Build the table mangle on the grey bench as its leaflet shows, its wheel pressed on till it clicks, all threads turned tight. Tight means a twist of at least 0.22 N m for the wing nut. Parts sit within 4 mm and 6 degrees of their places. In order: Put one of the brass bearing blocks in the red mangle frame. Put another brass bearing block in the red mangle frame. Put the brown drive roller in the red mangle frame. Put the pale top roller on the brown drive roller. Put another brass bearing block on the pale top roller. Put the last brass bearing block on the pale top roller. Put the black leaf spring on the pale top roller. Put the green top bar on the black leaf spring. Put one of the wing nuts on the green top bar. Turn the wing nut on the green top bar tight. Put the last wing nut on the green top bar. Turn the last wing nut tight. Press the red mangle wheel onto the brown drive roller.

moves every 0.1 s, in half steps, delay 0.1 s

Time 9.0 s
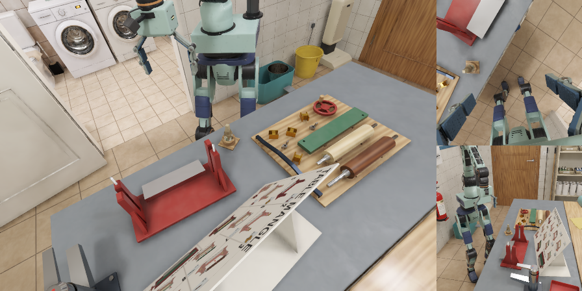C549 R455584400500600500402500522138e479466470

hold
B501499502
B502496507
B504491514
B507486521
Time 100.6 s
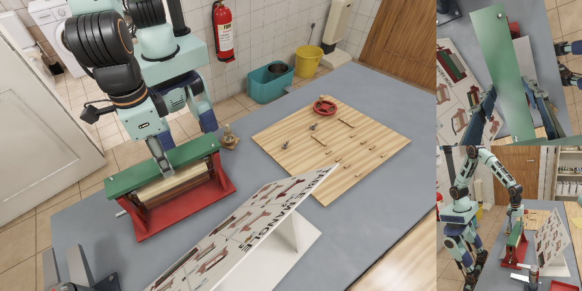C549 R455601329500600500455499589055e448480399

R500498500
R500498500
hold
R498502501500500500515
hold
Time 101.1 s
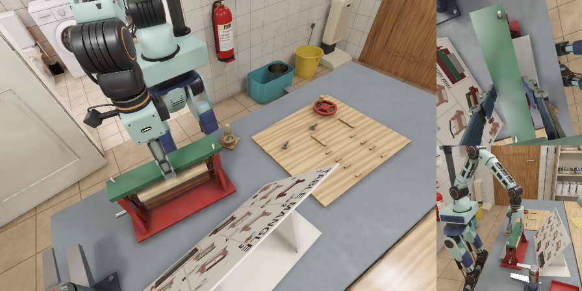C549 R455602328500600500455500589056e448480399

hold
R501500502
hold
hold
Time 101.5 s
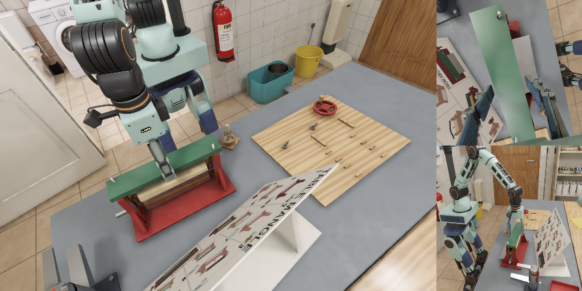C549 R455602329500600500455500589070e448480399

hold
R500474500
R505446502500498500490
R528438514500488500500
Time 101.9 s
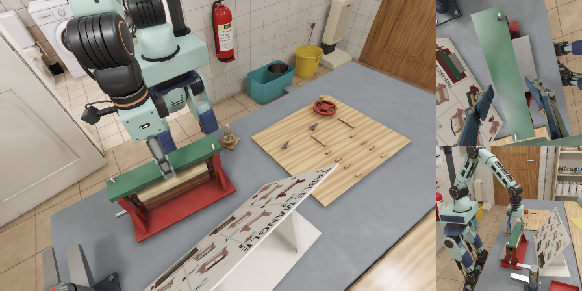C549 R456596329500600500455500589069e447478402

R554444528500478500500
R576460539500470500500
R589476547500464500500
R593486550501462502500
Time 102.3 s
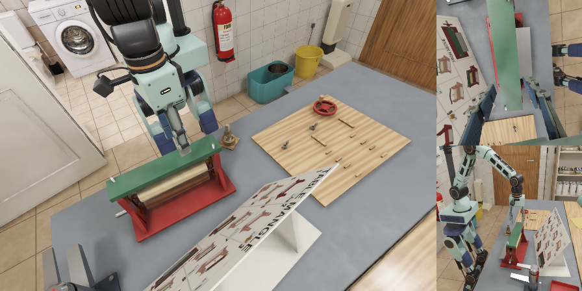C549 R471587337500600499436500577060e450473410

R594488547501462502500
R592496548502464499500
R592504548502464499500e515500506
R592514548502462499500
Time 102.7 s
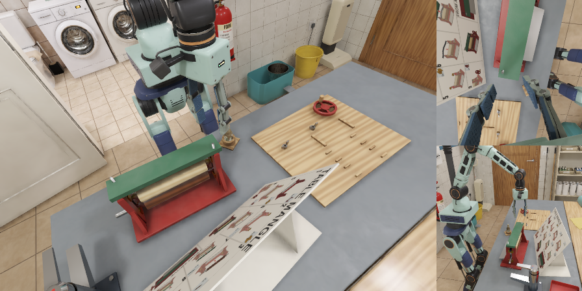C549 R491586347499600500417499556060e454472414

R594524547502462499500
R591536546500464500500
R589542547499466498500
R588546545501466497500
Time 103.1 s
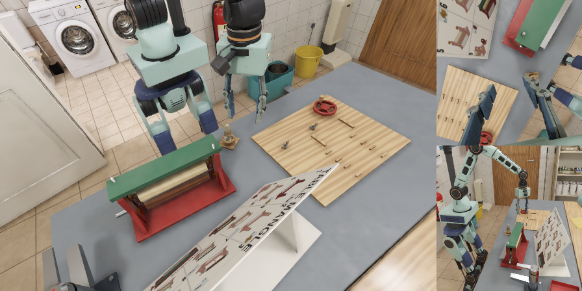C549 R511593358499600500405499531060e462475412

R589546547502464499500
R588544545500464500500
R589542547499464498500
R589540547499464498500
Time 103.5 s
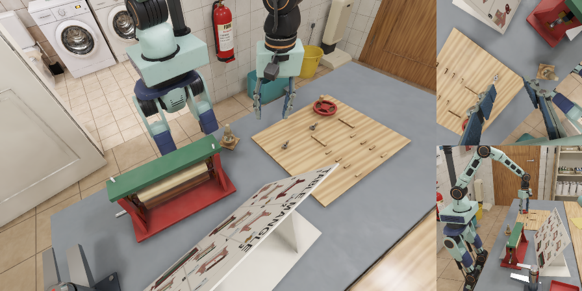C549 R531603368499600500400499503060e473482409

R591540546499464498500
R594538547501462497500
R592536548501462497500
R589534547499464498500
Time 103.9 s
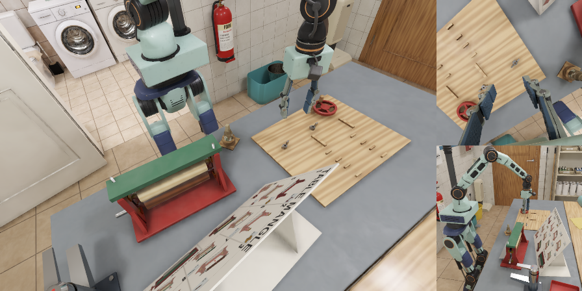C549 R552612378499600500403499475060e486491408

R587536546499464498500
R571540539499470498500
R554546528499478498500
R531542515499488498500e525538491
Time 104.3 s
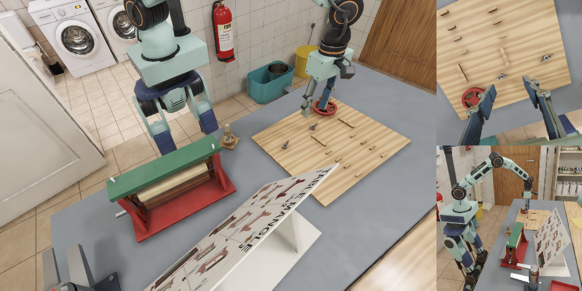C549 R567621387499600500411499454060e498502408

R515538508e513526491
R503522501e506512494
Re502502499
R500498500
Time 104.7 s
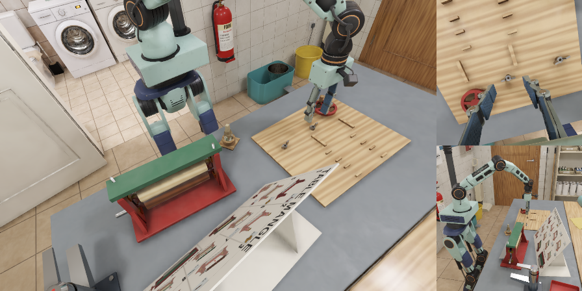C549 R569626388500600500412499452060e500506407

hold
R500502500500500500492
R502516499
R502532499
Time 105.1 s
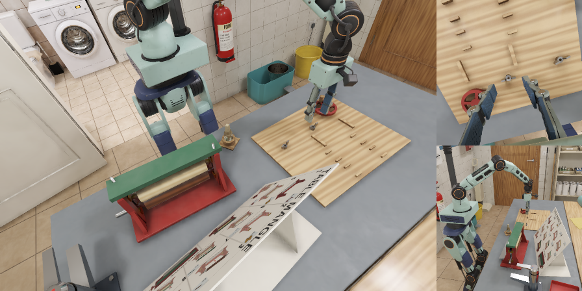C549 R569627388500600499412500452052e500507407

R502536499502498499500
R502532499
R502526499
R500524500
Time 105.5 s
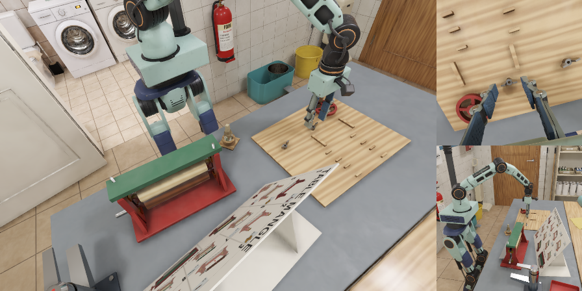C549 R570634388500600500413500451052e502511406

R500522500
R500520500
R500512500
hold
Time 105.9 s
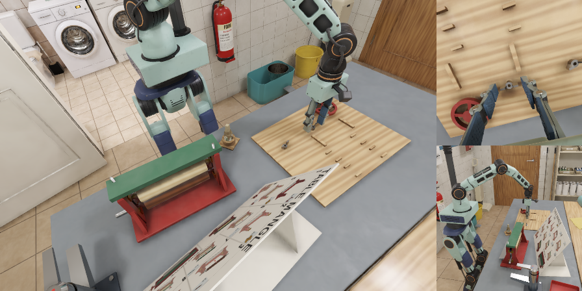C549 R570638388500600500413500451052e503513405

hold
R500500500500500500460
R500500500500500500460
R500500500500500500460
R500500500500500500460
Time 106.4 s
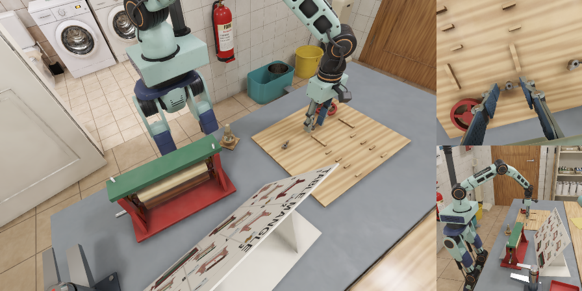C549 R570638388500600500413500451037e503513405

R500500500500500500490
R501500502500500500490
R501500502500500500490
R500500500
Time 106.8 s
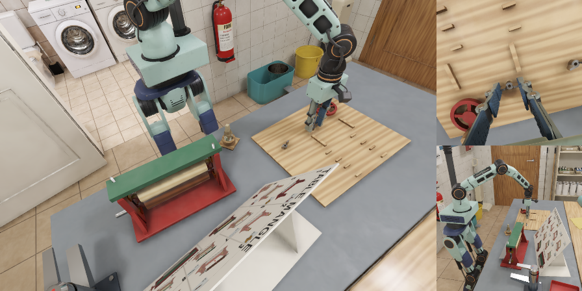C549 R570638388500600500413500451036e504513406

hold
hold
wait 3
R500484500
R500464500
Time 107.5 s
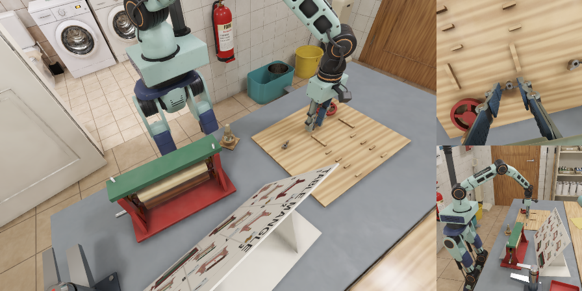C549 R570637388500600500413500451036e503513406

R495440498
R487424493
R466418484
R444424471
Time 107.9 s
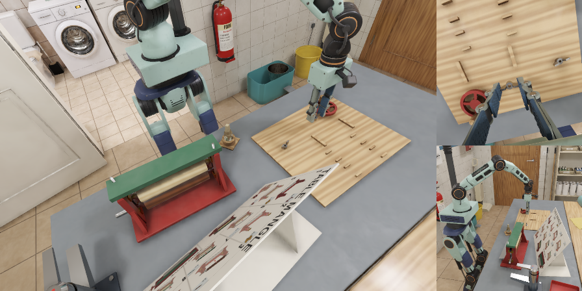C549 R566622386501600500413500451036e496502407

R425438463
R414450458
R408460456
R407462455
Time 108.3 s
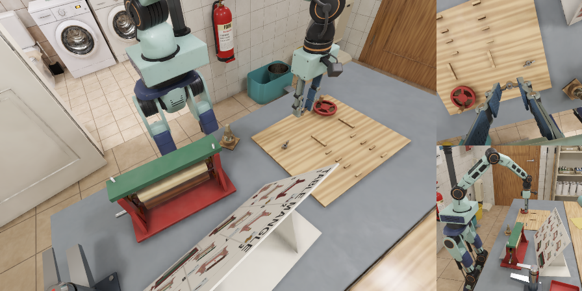C549 R548610377501600500413501451036e482489406

R410462456
R409462454
R410462456e436468500
R408464456e438470504
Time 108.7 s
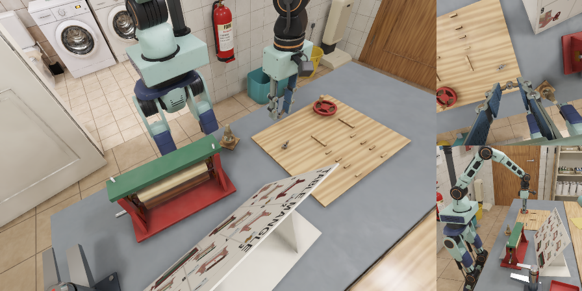C549 R528601367501600500413501451036e467481406

R407466455e443474508
R407466455e447478511
R407468455e451480511
R407470455e456482510
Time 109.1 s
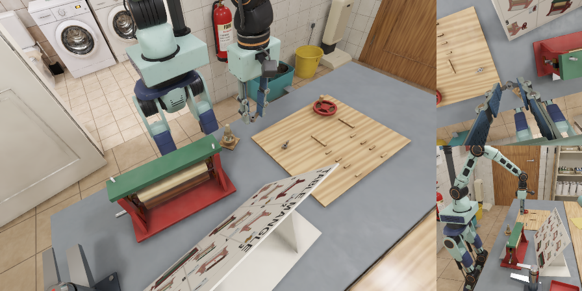C549 R507594357501600500413501451036e455475409

R407470455499500503500e457486509
R406470453e460488510
R405472454
R405474451
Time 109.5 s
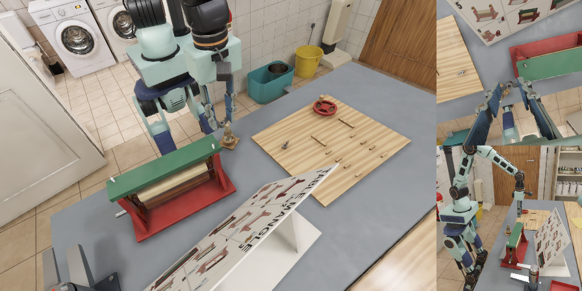C549 R487587347500600500413500451036e446472411

R404476452
R404478452
R405482454
R404486452
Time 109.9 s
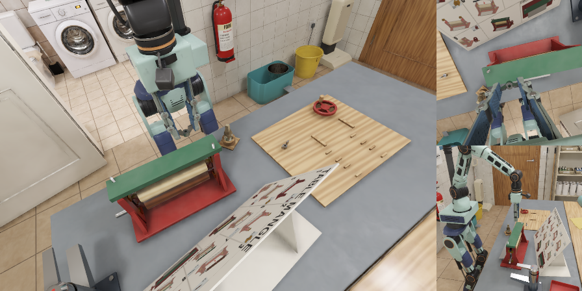C549 R466582337500600500413500451036e439472410

R402490453
R402492453
R404492452
R405494454
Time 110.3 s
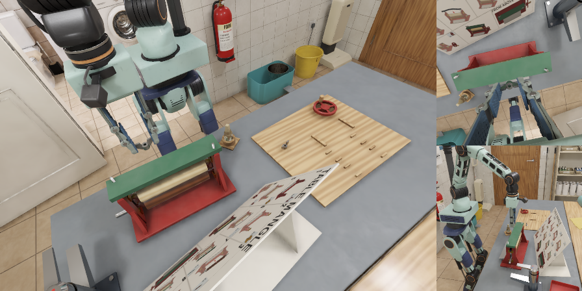C549 R444580327500600501413501451036e432474406

R410500456
R422506461
R447516474
R473524487
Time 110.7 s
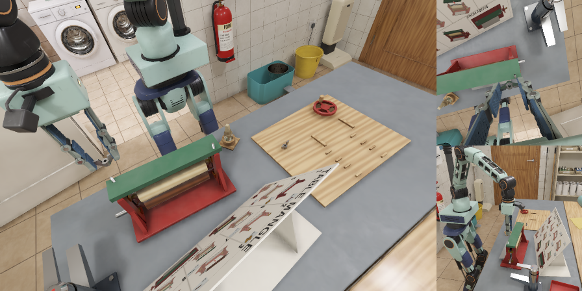C549 R427582318501600501413501451036e426479400

R491516496
R497504499
R500500500
hold
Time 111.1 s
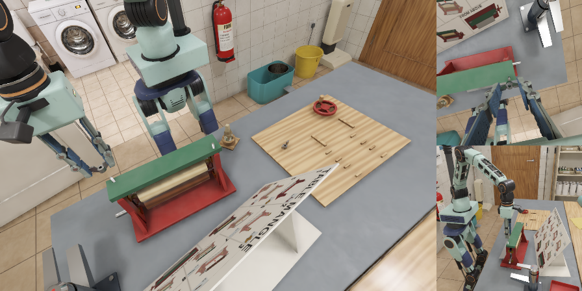C549 R426584318500600500413500451036e426479399

R500504500
R501516502
R500528504e490506494
R499532503
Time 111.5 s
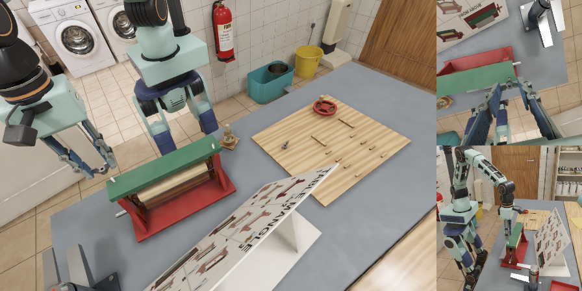C549 R426587318500600500413500451036e425480398

R500526500
R500518500
R500510500
R500508500
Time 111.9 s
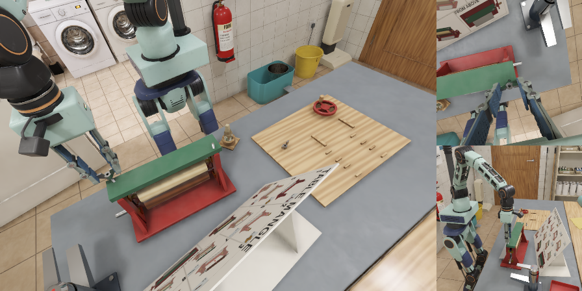C549 R426591318500600500413500451036e424481396

R500508500
hold
hold
hold
R500510500
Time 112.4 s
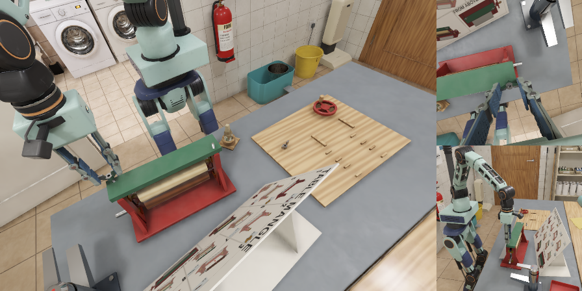C549 R426593318500600500413500451036e424482396

R500520500500508500500
R500516500500546500500
R500506500500588500500
R500506500500606500500
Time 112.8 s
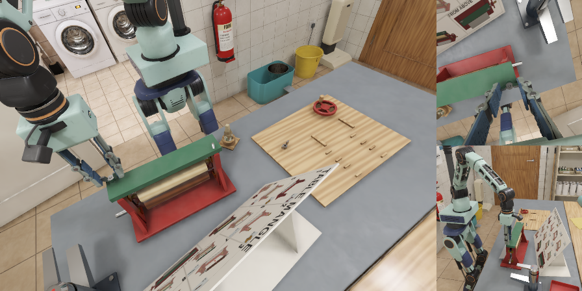C549 R426595318500600500404500473036e426482395

R500506500500610500500
R502504499500610500500
R502504499500604500500
R502504499500564500500
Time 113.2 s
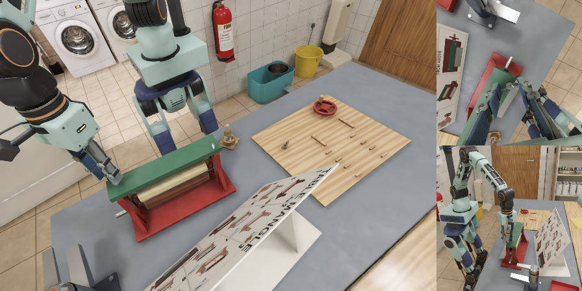C549 R425595318500600500415500553036e433482395

hold
R504504498500504500500
hold
R504504498500500500510
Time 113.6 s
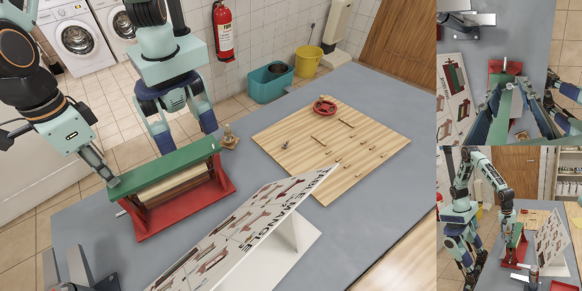C549 R425595318500600500427500568036e433482395

hold
hold
hold
R502500504
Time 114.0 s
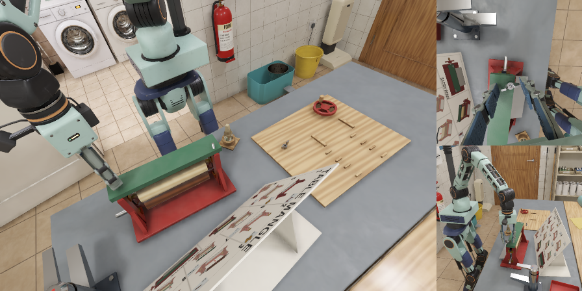C549 R426595318500600500426500568047e434482394

R509500513
R520498524500500500497
R523498526
R520500521
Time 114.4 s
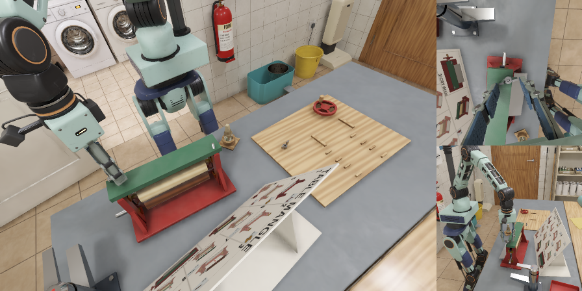C549 R429595322500600500426500568044e435480398

R510500510
hold
hold
R500502500502500499460
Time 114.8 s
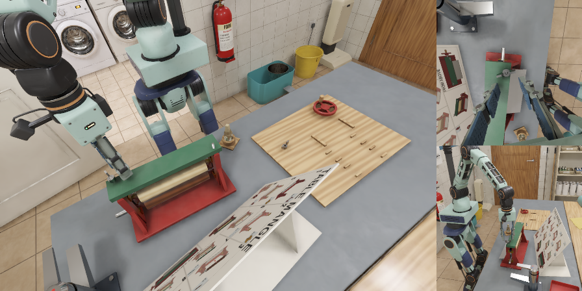C549 R430595324500600500426500568044e436479399

R500502500502500499460
R500500500500500500460
R500498500500500500464
hold
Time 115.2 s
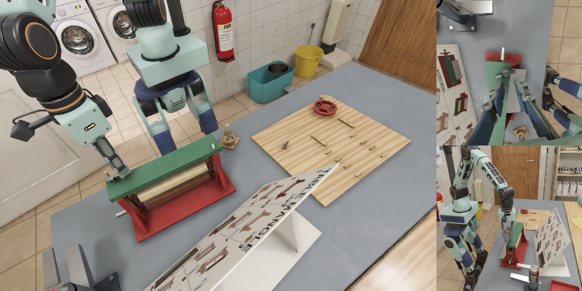C549 R431595324500600500426500568010e436479398

hold
hold
R506500494500492500500
R511500487500486500500
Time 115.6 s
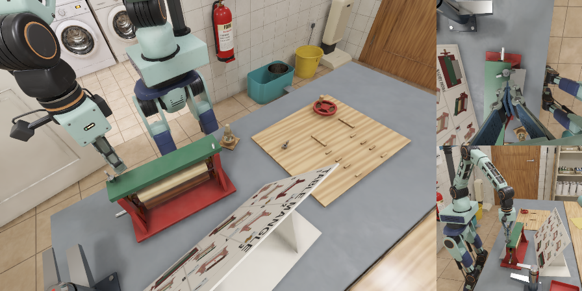C549 R431595323500600500425500566000e436479398

R512500471500484500500
R507502458500482500500
R491502455500482500500
R479500461500482500500
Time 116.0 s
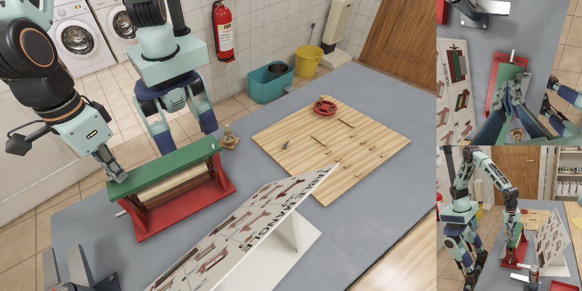C549 R432595316500600501417500555000e435484392

R463498470498482501500
R456500485498484501500
R453502501498484501500
R458500514500482500500
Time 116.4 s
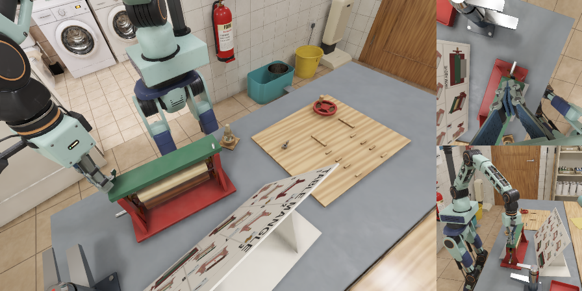C549 R424595312500600500410500544000e431486390

R466500530500482500500
R482500542500482500500
R496500548500482500500
R509500545500484500500
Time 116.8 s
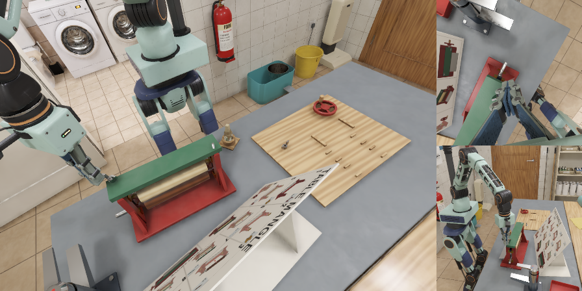C549 R419595319500600500405500531000e428482395

R525500541501484502500
R539498526501482502500
R547500511502482499500
R544500497502482499500e503502496
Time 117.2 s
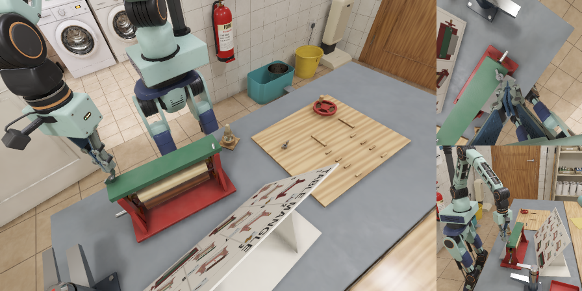C549 R426595326500600500402500519000e430478400

R540500478502482499500
R531500465500484500500
R519500456500482500500
R503500455500482500500
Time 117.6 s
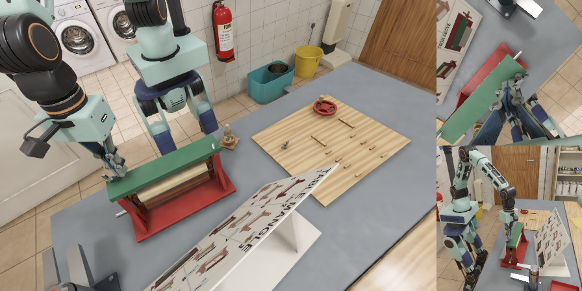C549 R433595319500600501400499505000e431482395

R482500455499484498500
R467502464499484498500
R458500477497482499500
R459500491498482501500
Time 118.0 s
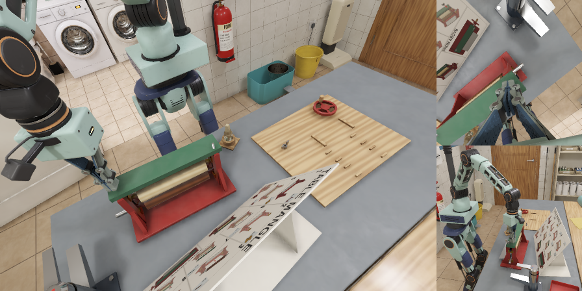C549 R427595311500600501400500492000e427486390

R457500509498484501500
R461500525500484500500
R471500539500482500500
R484500545500482500500
